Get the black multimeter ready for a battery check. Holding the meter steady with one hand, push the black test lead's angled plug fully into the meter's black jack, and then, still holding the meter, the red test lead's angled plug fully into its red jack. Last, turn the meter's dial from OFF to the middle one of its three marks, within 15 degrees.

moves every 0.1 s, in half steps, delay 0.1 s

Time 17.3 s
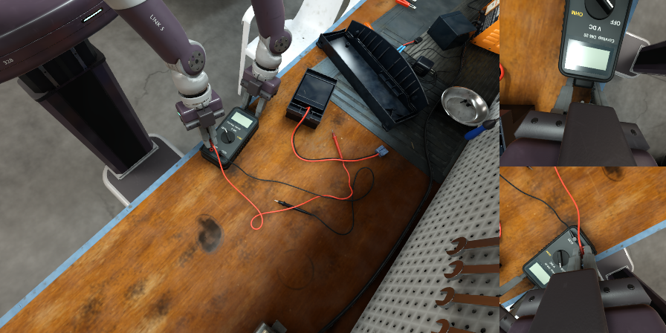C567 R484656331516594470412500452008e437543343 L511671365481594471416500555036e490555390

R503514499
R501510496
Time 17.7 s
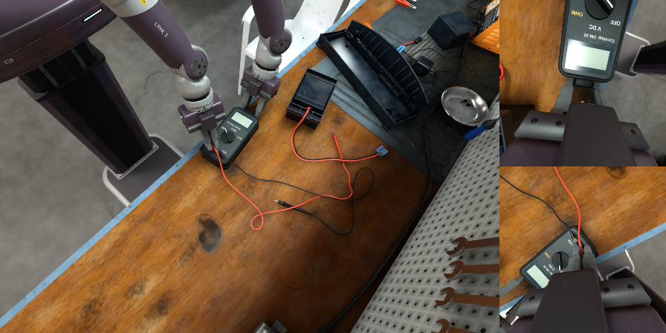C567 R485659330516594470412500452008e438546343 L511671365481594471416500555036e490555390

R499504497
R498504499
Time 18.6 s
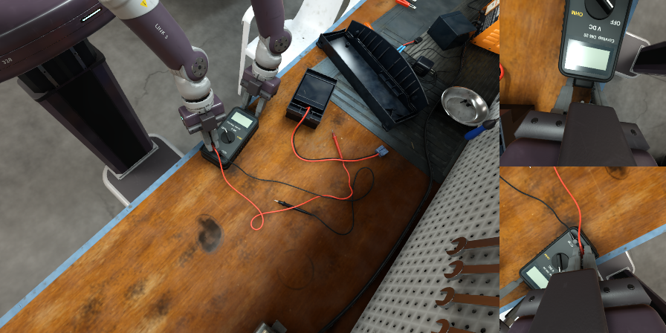C567 R485659330516594470412500452008e438547343 L511671365481594471416500555036e491555390

R494492500
R494494500
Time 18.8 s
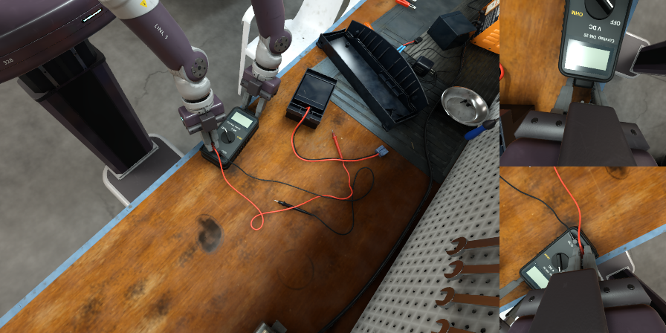C567 R485658330516594470412500452008e438546342 L511671365481594471416500555036e490555390

R494498498
R497500497
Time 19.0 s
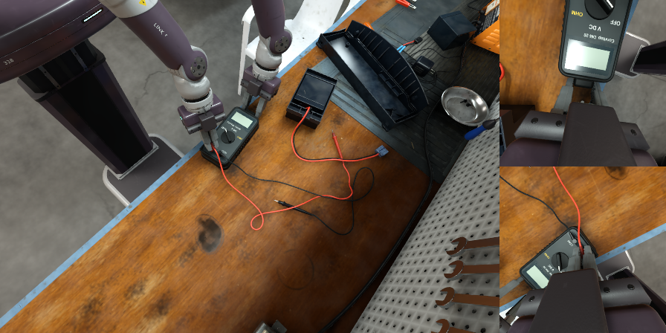C567 R485658330516594470412500452008e438546342 L511671365481594471416500555036e490555390

R498502495
R500504496
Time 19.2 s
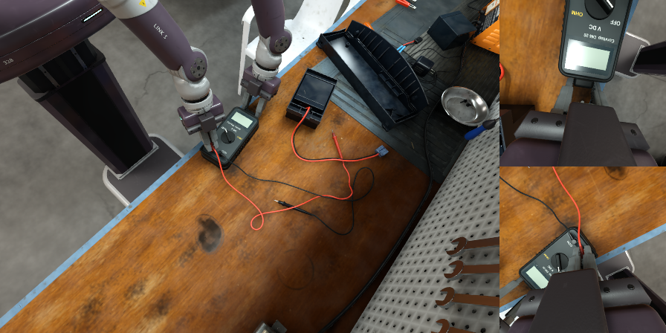C567 R485659329516594470412500452008e438546342 L511671365481594471416500555036e490555390

R499504497
R498504499
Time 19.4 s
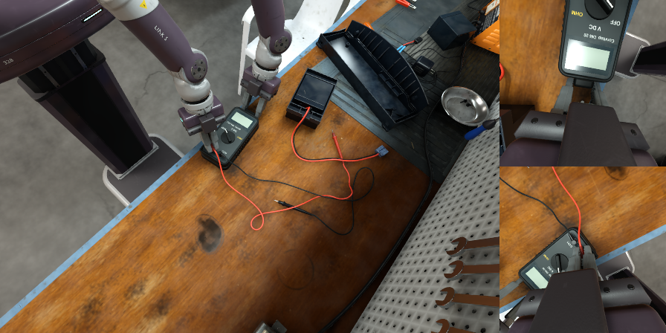C567 R485659329516594470412500452008e438546342 L511671365481594471416500555036e490555390

R496506499
R496508500
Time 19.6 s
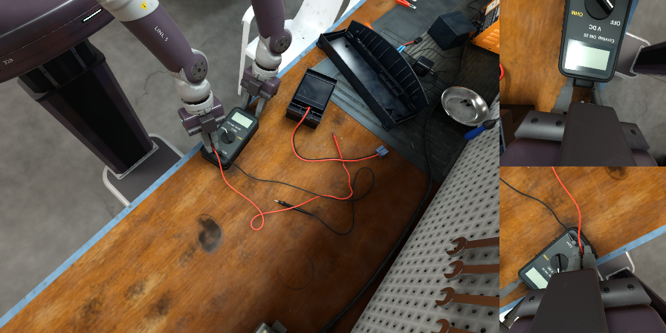C567 R485659329516594470412500452008e438547342 L511671365481594471416500554036e491555390

hold
hold
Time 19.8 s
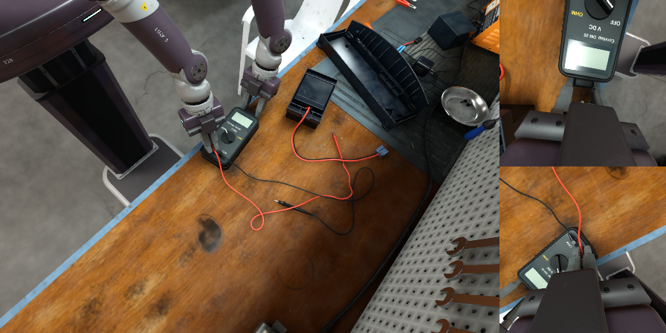C567 R485660329516594470412500452008e438547342 L511671365481594471416500554036e491555390

hold
R496508499
R496512499
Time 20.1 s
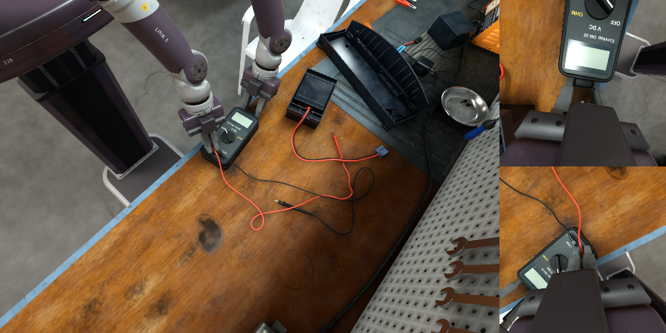C567 R485660329516594470412500452008e438548342 L511671365481594471416500554036e491555390

R496514499
R496516499
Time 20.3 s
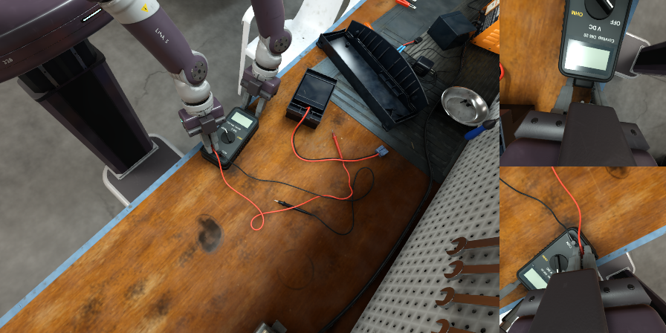C567 R485661329516594470412500452008e438548342 L511671365481594471416500554036e491555390

R496518499
R496516499
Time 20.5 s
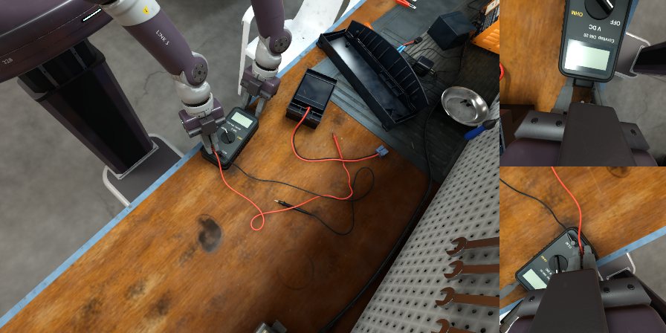C567 R485662329516594470412500452008e438549342 L511671365481594471416500554036e491555390

hold
hold
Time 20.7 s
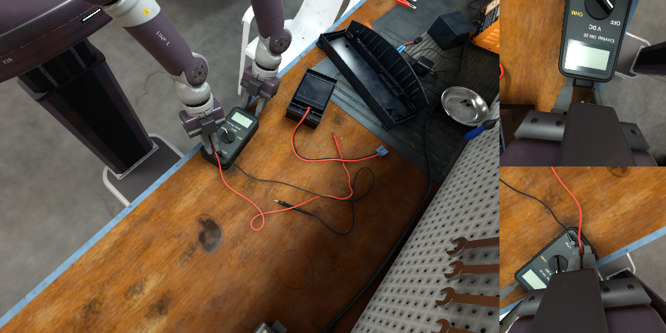C567 R485662329516594470412500452008e438549342 L511671365482594471416500554036e491555390

R496504499
R494494498
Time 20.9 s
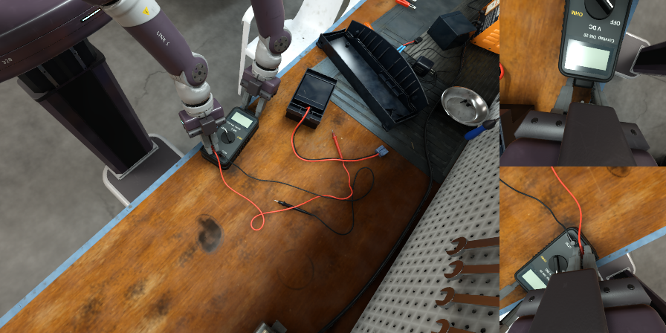C567 R485662329516594470412500452008e438549342 L511671365482594471416500554036e491555390

hold
R496494499
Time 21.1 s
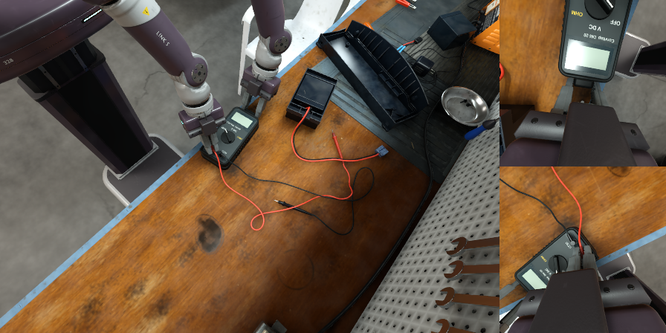C567 R485662329516594471412500452008e438548342 L511671365481594471416500555036e490555390

hold
R496494499498500499500
hold
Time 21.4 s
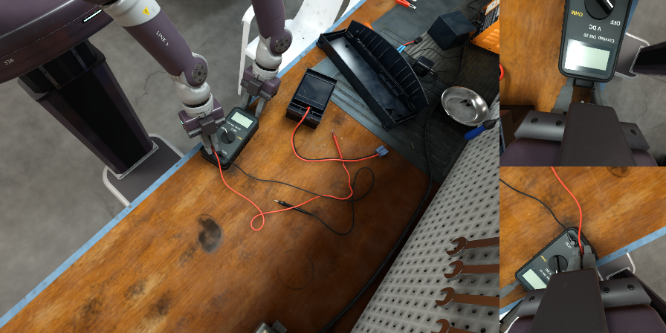C567 R485661329516594471412500452008e438548342 L511671365481594471416500555036e491555390

hold
R496498500
R496500500500500500514
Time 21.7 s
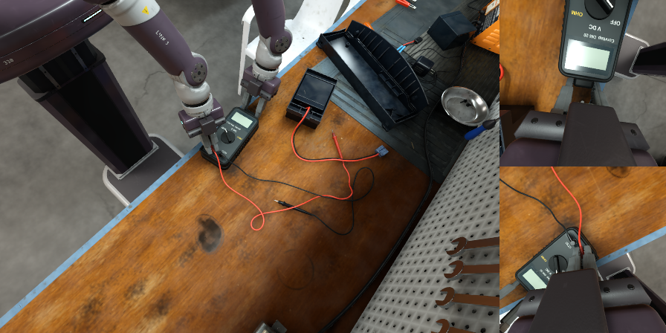C567 R485661329517594470412500452008e438548342 L511671365481594471416500555036e491555390

R496500500500500500512
hold
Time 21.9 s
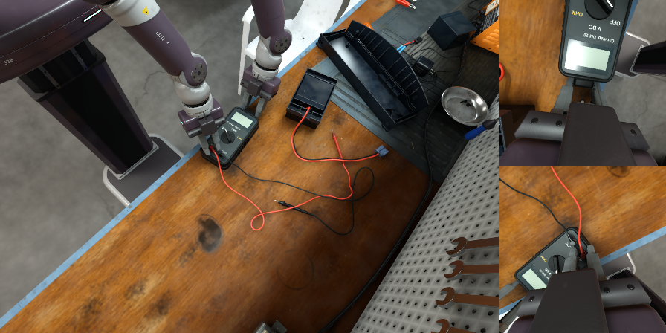C567 R485662329517594471412500452020e438548342 L511671365481594471416500555036e490555390

hold
R498494499
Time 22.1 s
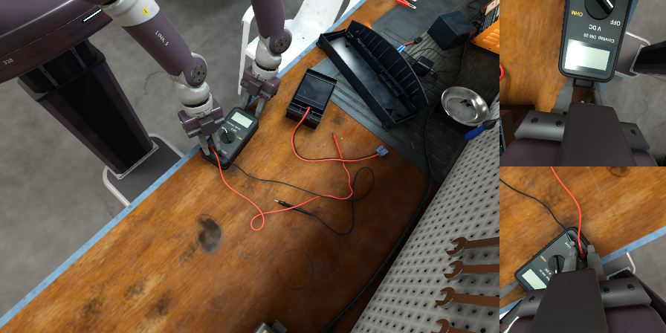C567 R485662329516594470412500452020e438549342 L511671365481594471416500555036e490555390

R497474501
R500454506502502501510
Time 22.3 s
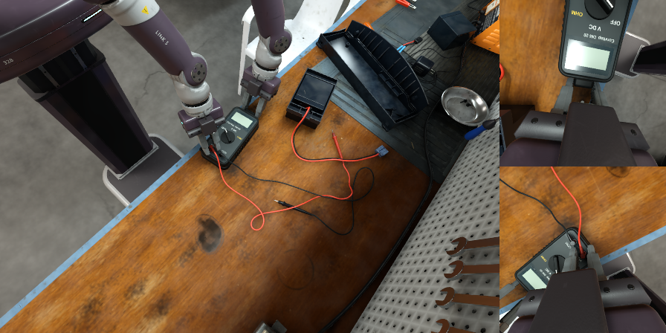C567 R485660329517594470412500452020e438547342 L511671365481594471416500555036e490555390

R507458516511504504500
R520476525520508510500
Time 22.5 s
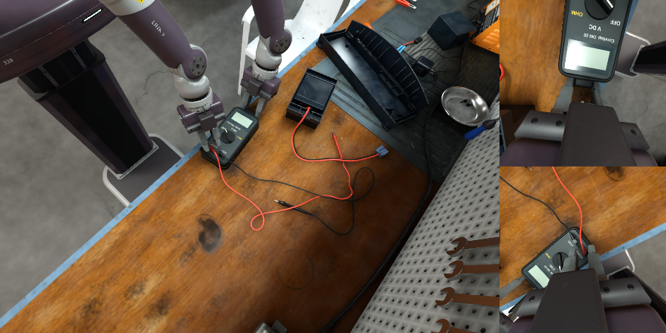C567 R485655331515595473412501453030e438542342 L511671365481594471416500555036e491555390

R531494531527512513500
R536506535533512515500
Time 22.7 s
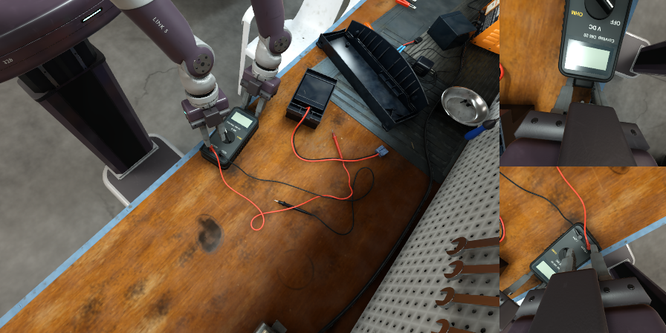C567 R489654334510598481410500457030e441543341 L511671365481594471416500555036e490555390

R533508536533512515500
R528508532529510513500
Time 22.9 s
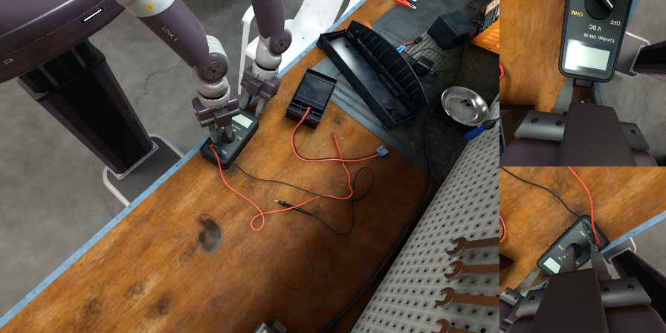C567 R493655337504600492408500461030e444546339 L511671365481594471416500555036e490555390

R517504522519506507500
hold
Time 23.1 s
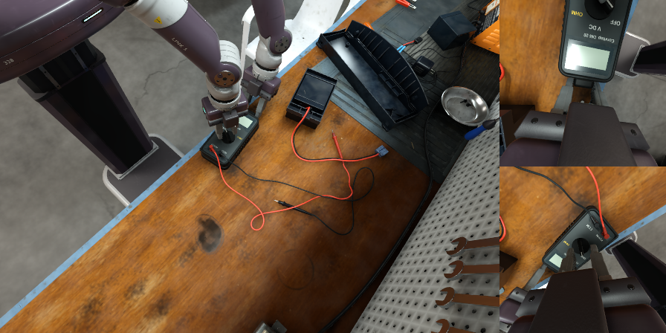C567 R495656340500600499407499463030e445549338 L511671365481594471416500555036e490555390

hold
hold
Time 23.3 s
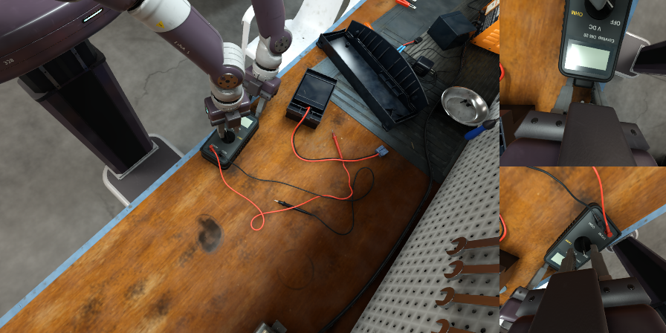C567 R495656340500600500407500463030e445550338 L511671365481594471416500555036e490555390

R497498501
R497500501
R497510501
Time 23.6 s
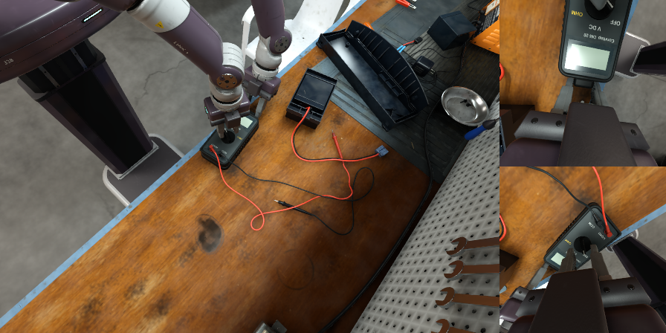C567 R495656340500600500407500463030e445550338 L511671365481594471416500555036e490555390

R496520499
R496526499
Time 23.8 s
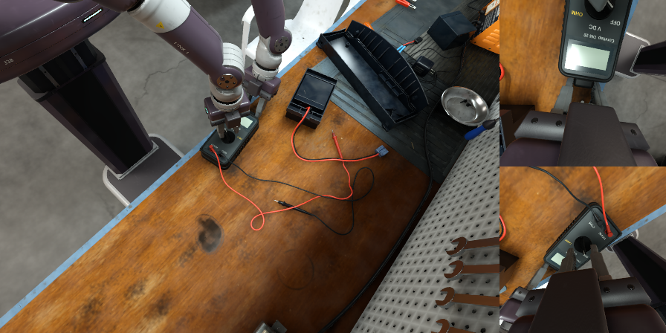C567 R495657340500600500407500463030e445552338 L511671365481594471416500555036e490555390

R498524499
R498514499
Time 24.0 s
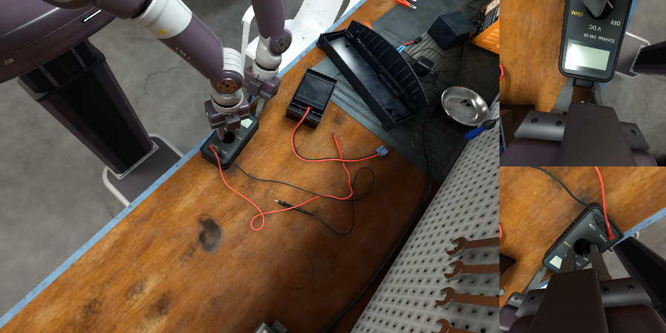C567 R495660340500600500407500463030e446554338 L511671365481594471416500555036e490555390

hold
hold
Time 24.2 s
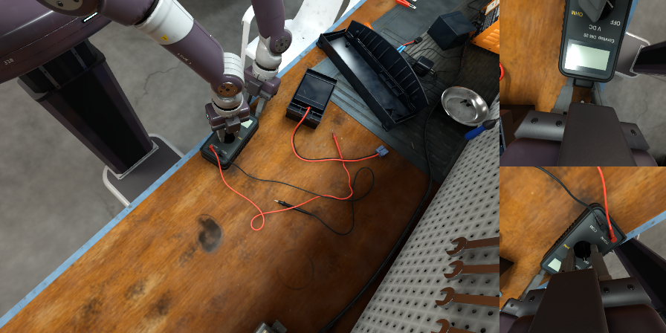C567 R495662340500600500407500463030e446555338 L511671365481594471416500555036e490555390

R496498499500500500470
hold
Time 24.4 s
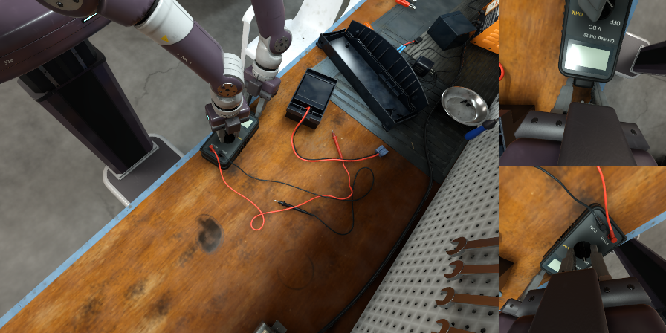C567 R495662340500600500407500463030e446555337 L511671365481594471416500555036e490555390

hold
R497498501
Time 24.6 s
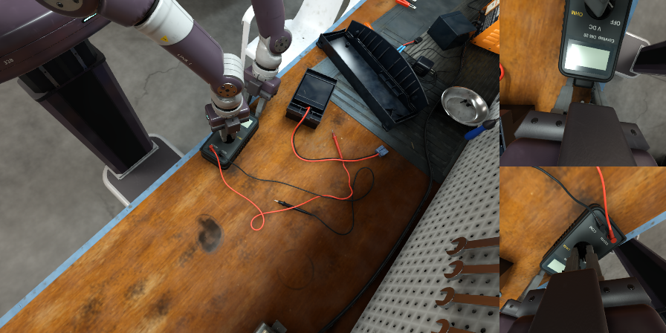C567 R495662340500600500407500463007e446555337 L511671365481594471416500555036e490555390

R497498501501502498500
R497498501500514500500
